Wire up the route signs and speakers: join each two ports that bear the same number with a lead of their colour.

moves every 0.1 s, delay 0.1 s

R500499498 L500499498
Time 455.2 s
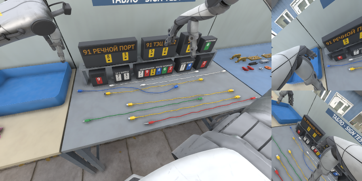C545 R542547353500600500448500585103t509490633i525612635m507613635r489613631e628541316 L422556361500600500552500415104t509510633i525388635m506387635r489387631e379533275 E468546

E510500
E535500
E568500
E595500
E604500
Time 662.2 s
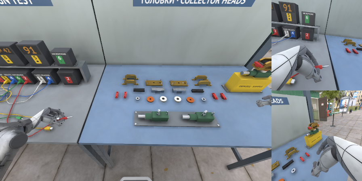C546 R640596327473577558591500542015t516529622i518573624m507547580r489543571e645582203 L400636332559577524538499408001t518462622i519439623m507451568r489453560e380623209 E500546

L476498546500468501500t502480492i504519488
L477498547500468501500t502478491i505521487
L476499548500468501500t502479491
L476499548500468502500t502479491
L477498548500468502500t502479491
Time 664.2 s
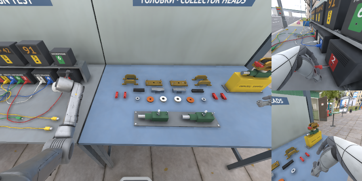C546 R640596327473577558591500542015t516529622i518573624m507547580r489543571e645582202 L372643399498578562600500503001t518462622i520439624m507451567r489453560e417630286 E500546

L497499507t500491497
L498499508t500490497m500500501r500500501
L499500506t500490497
L499499505t500490497
L499499504t500490497
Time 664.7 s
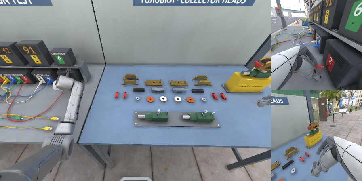C546 R640596327473577558591500542015t516529622i518573624m507547580r489543571e645582202 L371643402498579561600500502002t517463622i519439623m507451567r489453560e417628288 E500546

L500499502t500490497
Lt500490497
Lt500490496
Lt500490496
L499500500t500488496i502512494
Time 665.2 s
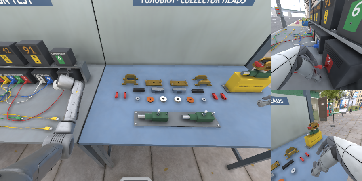C546 R640596327473577558591500542015t516529622i518573624m507547580r489543571e645582202 L371643403498579562600500502002t517463622i519439623m507451568r489453560e417627290 E500546

L499500503t501486495i503514492
L499499507t501485495i503515492
L500499510t501485495
L501498511t501483494i503517491
L501499512t501480492i504519489
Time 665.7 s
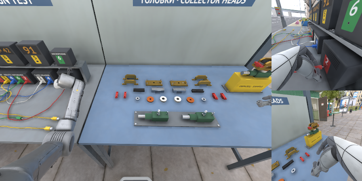C546 R640596327473577558591500542015t516529622i518573624m507547580r489543571e645582202 L372643407498579562600500502001t518463622i519439623m507451568r489453560e417626292 E500546

L502500512t502477490i505522486
L503500514t502474488i505525483
L502500515t503471486i506527482
L502500512t504468484i507529479
L502500507t504468484
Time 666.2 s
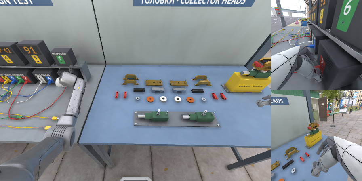C545 R640596328473577558591500542015t516529622i518573624m507547580r489543571e645582203 L372643411498579561600500502001t518462621i519440622m507451568r489453560e418623297 E500546

Lt504468484
Lt504469484
Lt504469484
Lt504469484
L502500506t504469484
L502501509t504469484
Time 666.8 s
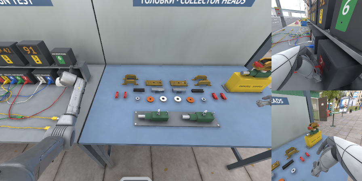C545 R640596327473577558591500542015t516529622i518573624m507547580r489543571e645582203 L372643411498579561600500502000t518462621i519439622m507451568r489453560e418622297 E500546

L502501511500500500500t504469484
L502501511t504468484
Lt504468484
Lt504468484
Lt504468484
Lt504468484
Lt504468484
L502501509t503475489i505523486
L501500504t501491497i502509496
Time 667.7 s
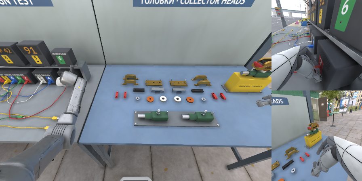C545 R640596328473577558591500542015t516529622i518573624m507547580r489543571e645582203 L372643413498579561600501503001t518462621i519439622m507451568r489453560e418621299 E500546

L500498499t500501500i500500501
L500492493i500499500
L501485486t500501500e496506491
L500477475t500502500i500500499
L500473465i500497500m500501502r500501502
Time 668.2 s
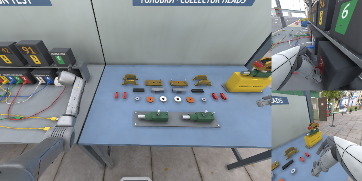C546 R640596327473577558591500542015t516529622i518573624m507547580r489543571e645582201 L372640408498579561600500502002t518463621i519438623m507451568r489453560e417623294 E500546

L503472458500503500500t499506501i499493501m500502507r500501505
L508475455500508499500t499508501i499490501m500502508r500501506
L518480459500517499500t499506501m500501508r500501506e491518465
L528484465500525499500i499496500m500500506r500501505e487516463
L534487468500529500500r500502504e485513464
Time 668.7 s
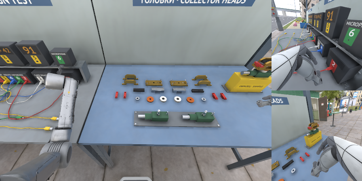C546 R640596327473577558591500542015t516529622i518573624m507547580r489543571e645582202 L376627388506579562600500490013t516471622i518429624m507453576r489455567e415632280 E500546

L536488469500531499500r500501503e483509466
L537488470500532499500r500501502
L538488471500533499500
L538488471500533499500
L538488471500533498500
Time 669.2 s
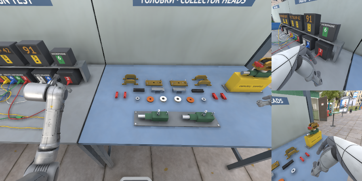C546 R640596327473577558591500542015t516529622i518573624m507547580r489543571e645582202 L397621373537578550580500440015t516471623i518428624m507453579r489457571e406637263 E500546

L537487471500533498500m500500501
L538487472501533498500
L539488472501533499500
L538488473500532499500
L535488474500530498500
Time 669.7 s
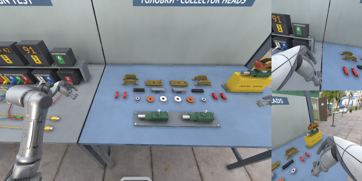C546 R640596327473577558591500542015t516529622i518573624m507547580r489543571e645582202 L419615357559578522534500406015t516471623i518428624m507453580r489457571e395634255 E500546

L532489477500526498500
L524492483500520499500
L516494488500514499500
L507496493500507499500
L502498497
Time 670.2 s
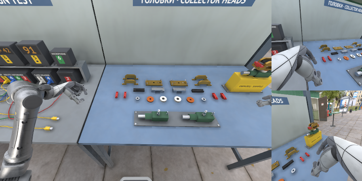C546 R640596327473577558591500542015t516529622i518573624m507547580r489543571e645582202 L434611346563577496494500400015t516471623i518428624m507453580r489457571e388630256 E500546

hold
hold
B500503500
B499511499
B498523499
B497535498
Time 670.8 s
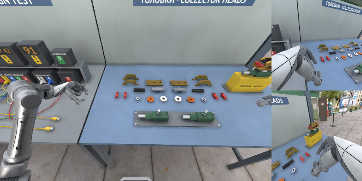C546 R639596327473577558591500542015t516529622i518573624m507547580r489543571e644582202 L434610345563577495492500400015t516471623i518428624m507453580r489457571e387629256 E500546

B496546498
B496554498
B495561497
B495565497
B494566497
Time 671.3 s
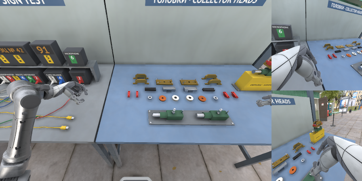C546 R639596327473577558591500542015t516529622i518573624m507547580r489543571e645581202 L434610345564577495492500400015t516471623i518428624m507453580r489457571e388629256 E500546

B495564497
B495561497
B496556497
B496548498
B497538498
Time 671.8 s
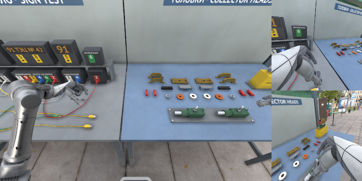C546 R640596327473577558591500542015t516529622i518573624m507547580r489543571e646582202 L435610345564577495492500400015t516471623i518428624m507453580r489457571e389629256 E500546

B498527499
B499515500
hold
hold
hold
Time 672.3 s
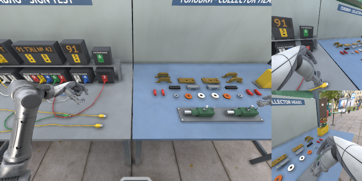C546 R640596327474577558591500542015t516529622i518573624m507547580r489543571e646582202 L435610345564577495492500400015t516471623i518428624m507453580r489457571e389629256 E500546

hold
hold
L500509497
L503521496
L507535494
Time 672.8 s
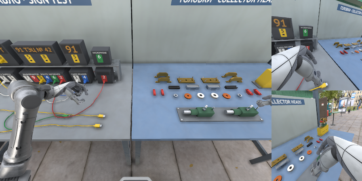C546 R640596327473577558591500542015t516529622i518573624m507547580r489543571e645582202 L435612345564577495492500400015t516471623i518428624m507453580r489457571e389630255 E500546

L508545492
L507550492e522516471
L506549494e521514475
L504538496500500500500e515509482
L502525497e509505488
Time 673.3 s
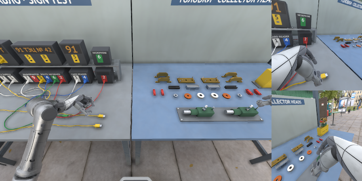C546 R640596327473577558591500542015t516529622i518573624m507547580r489543571e645582202 L438634342564577495491500400015t516471623i518428624m507453580r489457571e397637242 E500546

L500512498500500500500e505502495
L500504498
hold
hold
L505506499
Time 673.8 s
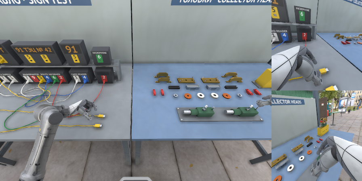C546 R640596327473577558591500542015t516529622i518573624m507547580r489543571e645582202 L439642341564577494491500400015t516471623i518428624m507453580r489457571e400639239 E500546

L511513499
L513517499500499500500
L512517499
L508516499
L505513499
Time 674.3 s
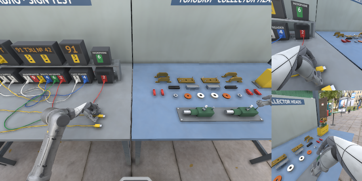C546 R640596327473577558591500542015t516529622i518573624m507547580r489543571e645582202 L444648341564577495492500400015t516471623i518428624m507453580r489457571e405641237 E500546

L501508499
hold
Lt500497500i500503500
Lt501496500i501505500
Lt501496501
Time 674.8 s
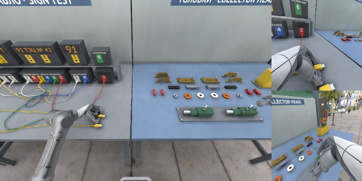C545 R640596328473577558591500542015t516529622i518573624m507547580r489543571e645582203 L446651342564577495492500400014t516471622i518428623m507453580r489457571e406642236 E500546

Lt500497501i500504501
L500502499t500497501i500504501
Lt500496500i500505500
Lt501496500i501505500
Li500504498
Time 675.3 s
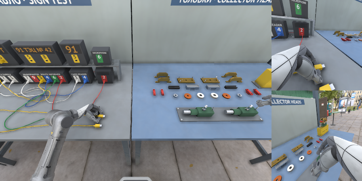C546 R640596328473577558591500542015t516529622i518573624m507547580r489543571e645582203 L446651342564577495492500400006t517466622i519435624m507453580r489457571e406642236 E500546

Lt501488496i502512494m500500497r500499497
Lt502480493i504519489r500500497
Lt502477492i504521488m500500496r500500497
Lt502478492m500500497r500500497
Lt502478492m500500497r500500497
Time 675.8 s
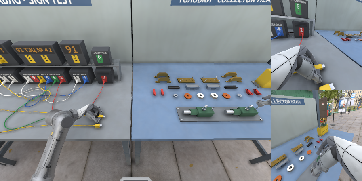C546 R640596327473577558591500542015t516529622i518573624m507547580r489543571e645582203 L446651342564577495492500400003t517465621i519438623m507453577r489456568e406642236 E500546

Lt502478492m500500497r500500497
Lt502478492m500500497r500499497
L499496499t502478492m500500497r500499497
L499486500t502478492m500500497r500499497
L498473501501499500500t501481493i502519489m500500497r500499497
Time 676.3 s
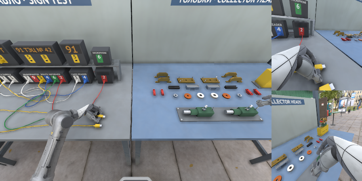C546 R640596327473577558591500542015t516529622i518573624m507547580r489543571e645582203 L446651341564577495492499400003t517464621i520437623m507453572r489455564e406641236 E500546

L495463501500498500500t501487496i501514493m500500497
L486464506500494499500t500491497i500509495m500499497r500499498e494497515
L473472513500488499500t501489496i501512494r500499499e498498514
L461479520499482499500t501486495i503514493m500498499
L452481525499478500500t501488496i502512494
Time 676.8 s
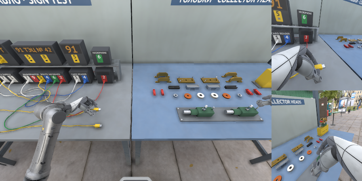C546 R640596327473577558591500542015t516529622i518573624m507547580r489543571e645582202 L440636345564576501502500400004t517465622i519437623m507452568r489454560e403640242 E500546

L448482528499475500500t501486495i502514493
L447482528499474500500t501484494i502516491
L448483528499475500500t501481493i503518490
L448483528499475501500t502479492i503520489
L448482529500474501500t502478491i504521488
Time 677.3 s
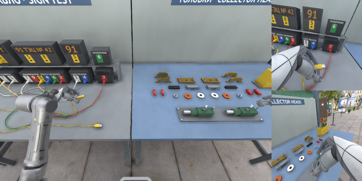C546 R640596327473577558591500542015t516529622i518573624m507547580r489543571e645582202 L414626361559576526543497410004t517465622i519437623m507451567r489454560e402638252 E500546

L448482529500474501500t502478491
L449483529499474501500t502478491
L449482529499474501500t502478491
L449482529499474501500t502478491
L449482529499474501500t501478491
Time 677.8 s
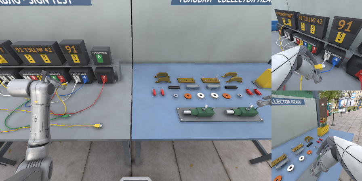C546 R640596327473577558591500542015t516529622i518573624m507547580r489543571e645582202 L386617377542577548579495439004t517464622i519437623m507451567r489454560e402632270 E500546

L449482530499474501500t501478491
L450482530499474501500t501478491
L450482530499474501500t501478491
L450482530499475501500t501478491
L455484529499477501500t501478491
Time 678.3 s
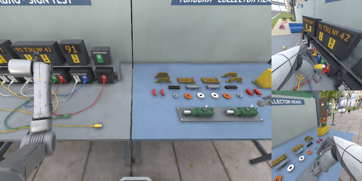C546 R640596327473577558591500542015t516529622i518573624m507547580r489543571e645582202 L359608394517578560598494480004t517464622i519437623m507451567r489454560e401619291 E500546

L465489527500482501500t501478491
L477495527500488501500t501478491e497469525
L488501528500493501500t501478491
L494504526t501478491
L498506523t501478491
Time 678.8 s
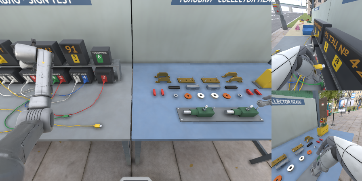C546 R640596327473577558591500542015t516529622i518573624m507547580r489543571e645582201 L342604409500579561599494508004t517464622i519437623m507451567r489454560e400602307 E500546

L500505516t501478491
L500502507t501478491
Lt501480492i504519489
Lt500486495i503514493
Lt499491497i502509496m500500499r500499499
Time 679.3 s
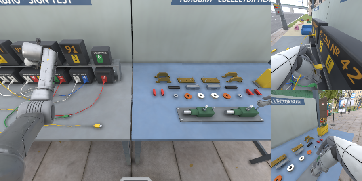C546 R640596327473577558591500542015t516529622i518573624m507547580r489543571e645582201 L342606416499579562599494509004t517464622i519437623m507451567r489454560e401596311 E500546

Lt499491497r500499500
L500500499t499491497
Lt499490497m500500501
Lt499490497
Lt499490497r500501500
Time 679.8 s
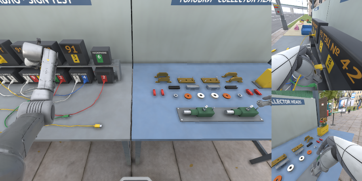C546 R640596327473577558591500542015t516529622i518573624m507547580r489543571e645582201 L342606416499579562599495509005t517465622i520437623m507451567r489453560e401597311 E500546

L500499501500501501500t499490497
L500499505500503502500t499490497
L499499506t498490497
L499498505501501501500t498490497
L500498505t498490496
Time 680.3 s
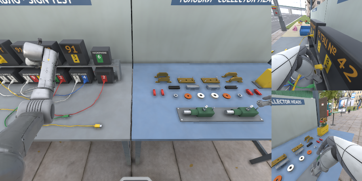C546 R640596327473577558591500542015t516529622i518573624m507547580r489543571e645582201 L342606419499579562600496506005t517465622i519437623m507451568r489454560e401595312 E500546

L500499504t498490496
L499499502t498490497
Lt498490497i501510495
Lt499487496i502512494
Lt499485495i503514492
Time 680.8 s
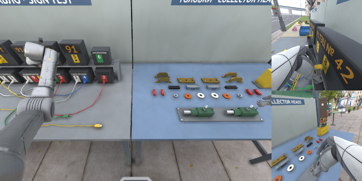C546 R640596327473577558591500542015t516529622i518573624m507547580r489543571e645582202 L342606421499578562600497506005t517465622i519437623m507451568r489454560e401594313 E500546

L500500500t499482493i503517490
Lt499480492i502519489
Lt500479491i500520488
L501498501t500479492i498519489
Lt500479492i500520488
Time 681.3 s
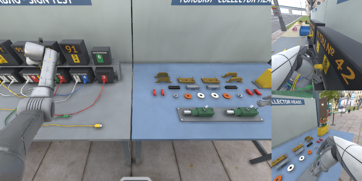C546 R640596327473577558591500542015t516529622i518573624m507547580r489543571e645582202 L342606421499578562600497506004t517464621i521437623m507451568r489454560e401594313 E500546

Lt500479492
Lt500478491
Lt500479491
Lt500479491
Lt500479492i502520488
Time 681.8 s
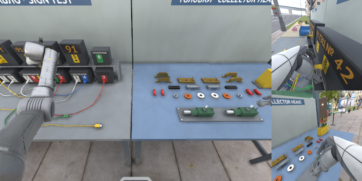C546 R640596327473577558591500542015t516529622i518573624m507547580r489543571e645582202 L342606421499578562600497506004t517464621i521437623m507451568r489454560e401594314 E500546

Lt501472487i503526482
L500499500500499500500t502469485i504528480
L500500500t502468484i505529479
L500500501500498499500t502468484
Lt502468484
